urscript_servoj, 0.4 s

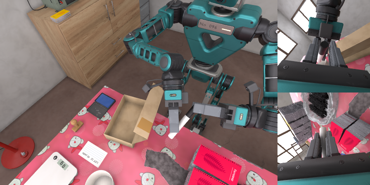R joints 84 14 -68 83 -126 65 132, 614 55 297, 65 43 -62, -59 -23 -78, 16. L joints 42 26 -13 97 -80 61 -92, 539 90 345, 33 -94 0, -59 -21 -78, 28. Torso joints 187. Camera 833 108 778, -46 -38 -80, -55 83 -8
servoj([1.4712, 0.2487, -1.1947, 1.4496, -2.2010, 1.1396, 2.3061]) # right
rq_move(211) # right
servoj([0.7323, 0.4539, -0.2315, 1.7016, -1.3954, 1.0674, -1.6126]) # left
rq_move(178) # left
set_torso([0.187])

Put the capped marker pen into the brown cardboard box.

servoj([1.4806, 0.2944, -1.2042, 1.4721, -2.1693, 1.1378, 2.2027]) # right
rq_move(254) # right
servoj([0.6936, 0.4963, -0.1889, 1.7800, -1.3946, 1.0828, -1.5477]) # left
rq_move(152) # left
